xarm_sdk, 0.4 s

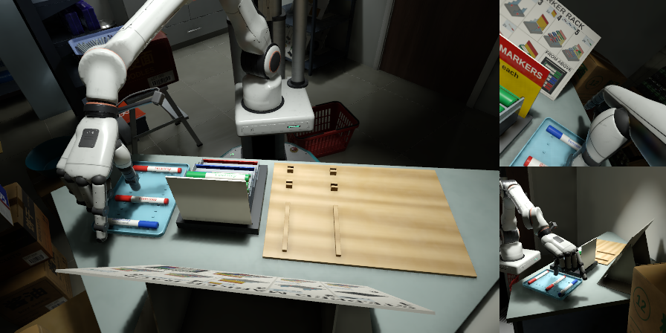R 681 -353 81, 13 -2 -99, 97 -18 13, 93, tips 22 -10 177, 22 146 177, 8 62 105, -14 57 94, -30 55 85. Base. Camera 1128 -48 593, -73 -2 -69, 4 100 -7
arm.set_servo_cartesian([681.2, -352.8, 80.7, 172.5, 0.0, 79.5])
arm.set_gripper_position(577)
arm.move_thumb(22.0, -9.9, 176.9)
arm.move_index(22.1, 146.1, 177.1)
arm.move_middle(8.4, 61.8, 105.2)
arm.move_ring(-13.9, 57.3, 93.8)
arm.move_little(-30.0, 55.1, 85.0)
base.move(0.0, 0.0, 0.0)

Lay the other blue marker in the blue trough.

arm.set_servo_cartesian([681.1, -353.2, 75.6, 172.5, -0.1, 79.5])
arm.set_gripper_position(562)
arm.move_thumb(21.6, -6.3, 176.1)
arm.move_index(21.1, 142.2, 177.6)
arm.move_middle(8.3, 61.7, 105.2)
arm.move_ring(-14.0, 57.4, 93.7)
arm.move_little(-29.6, 55.0, 85.1)
base.move(0.0, -0.1, 0.0)
